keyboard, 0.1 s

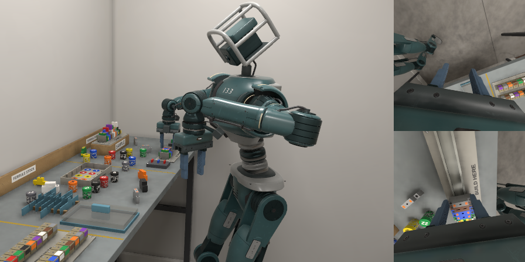R -122 524 1892, 0 100 -1, 98 0 -20, 50. L 4 377 1086, 1 100 0, -76 1 -65, 50. Base. Camera 1457, 1 23 97, 100 -4 0

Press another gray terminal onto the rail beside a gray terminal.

R> r3 s1
